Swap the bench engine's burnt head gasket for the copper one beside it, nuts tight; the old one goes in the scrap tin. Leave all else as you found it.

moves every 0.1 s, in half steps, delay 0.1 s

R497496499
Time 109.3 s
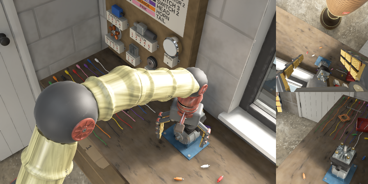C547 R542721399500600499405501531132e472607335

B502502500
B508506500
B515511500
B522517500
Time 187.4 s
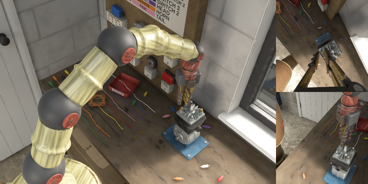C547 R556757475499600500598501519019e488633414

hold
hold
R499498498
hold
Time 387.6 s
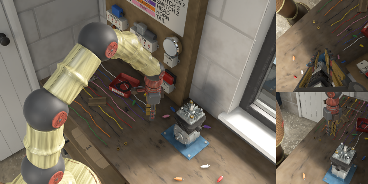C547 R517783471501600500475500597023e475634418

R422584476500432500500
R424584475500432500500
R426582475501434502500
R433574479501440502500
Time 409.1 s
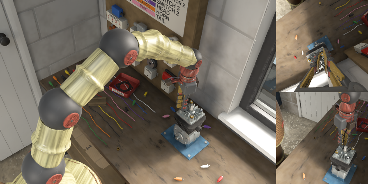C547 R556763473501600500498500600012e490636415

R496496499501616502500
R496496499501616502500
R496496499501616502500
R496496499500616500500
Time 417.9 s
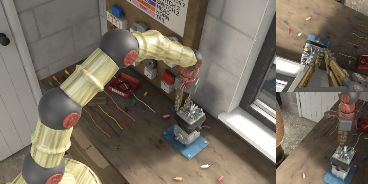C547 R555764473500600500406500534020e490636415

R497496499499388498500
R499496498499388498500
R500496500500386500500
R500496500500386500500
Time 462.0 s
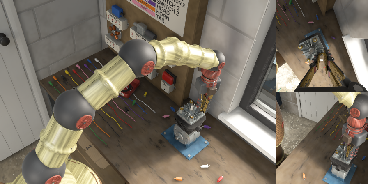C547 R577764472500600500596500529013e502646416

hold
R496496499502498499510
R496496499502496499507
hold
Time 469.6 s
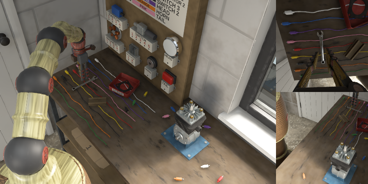C547 R427809568500600499563500422028e424681479

R498498501502498499500
hold
R501496496500500500500
hold
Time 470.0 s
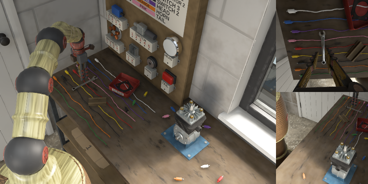C547 R427809568500600500565500424028e423682479

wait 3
R503496497
R505496496
hold
hold
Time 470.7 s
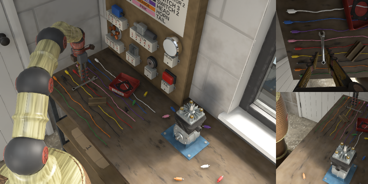C547 R427809568500600500565500424028e423682479

hold
R508514497500500500494
R515532499500498500500
R515542499
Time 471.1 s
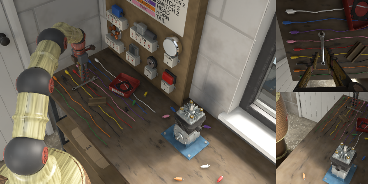C547 R428811568500600500565500424028e424683480

R511536502
R508532497
R502526495
R501512496
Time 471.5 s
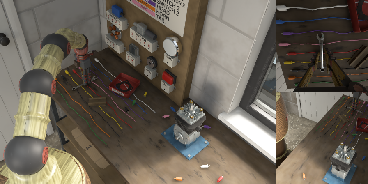C547 R430820569500600499565499424022e425691482

hold
hold
hold
R501500497
R501504497
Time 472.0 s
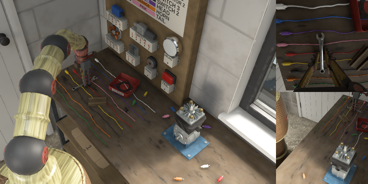C547 R430822569500600500565500424022e425692482

R501506497
R501504497
R501496496
hold
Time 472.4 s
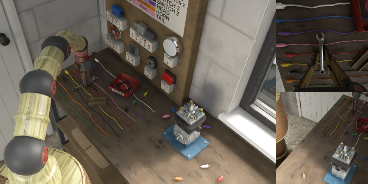C547 R430823569500600500565500424022e425693482

hold
R501496497
hold
hold
R501498497501500502478
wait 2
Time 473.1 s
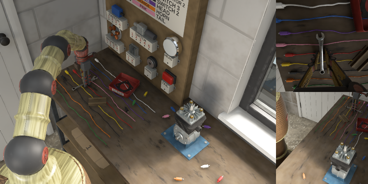C547 R430823569500600500565500424022e425693482

hold
hold
hold
hold
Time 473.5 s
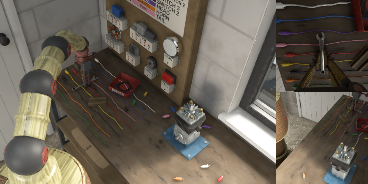C547 R430823569500600500565500424014e425693482

hold
R504472494
R513444487
R538426468502504499500
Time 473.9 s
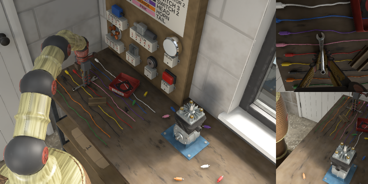C547 R430822568500600500565500424013e425692482

R561430445500508500500
R577434433498510501500
R582434432498512501500
R582436432497512499500
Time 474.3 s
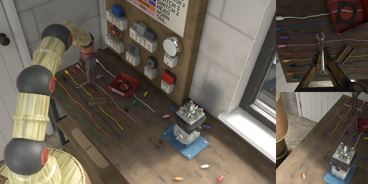C547 R441807558500600501562501421013e431673474

R582436432497510499500
R582436430497510499500
R582434430498512501500
R582436430498512501500
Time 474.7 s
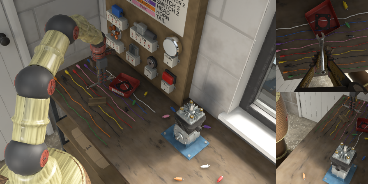C547 R459794543500600501555501416013e440657463

R584436431497512499500
R584436431497510499500
R582434432498510501500
R582434432500512500500
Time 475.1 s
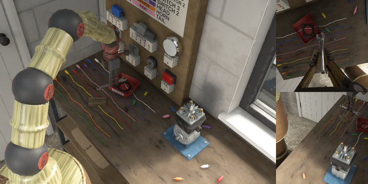C547 R476781527500600501547501412013e447644451

R583436429499512498500
R583440427497512499500
R585444428497510499500
R590450429498510501500
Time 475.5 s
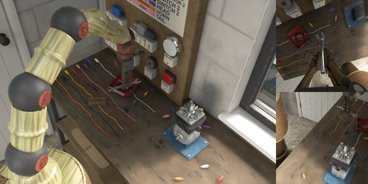C547 R495766510500600501538501408013e455632435

R590456424498512501500
R592464424499512498500
R592472422499512498500
R591480420497512499500
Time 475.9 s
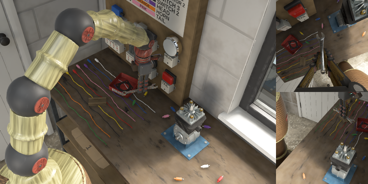C547 R512759495500600501532501405013e460629427

R592486422497510499500
R588494425499510498500
R582498430499510498500
R558496448499508498500
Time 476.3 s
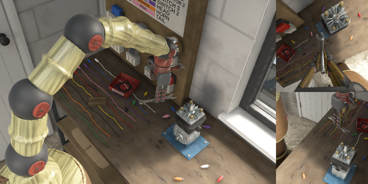C547 R532757478499600501524501403013e468628419

R534494469
R512496485
hold
hold
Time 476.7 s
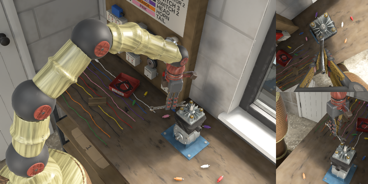C547 R541757470500600501520501402013e472629416

hold
R499496498
hold
hold
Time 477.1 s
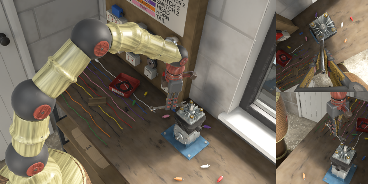C547 R541757470500600500520500402013e472629416

hold
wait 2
R496496499
R494496500
hold
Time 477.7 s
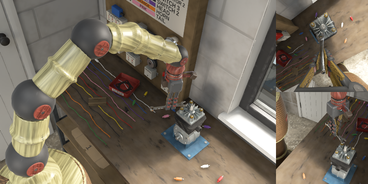C547 R541757470500600500520500402013e472629416

hold
hold
R482500491500502500500
R467506484
R464512483
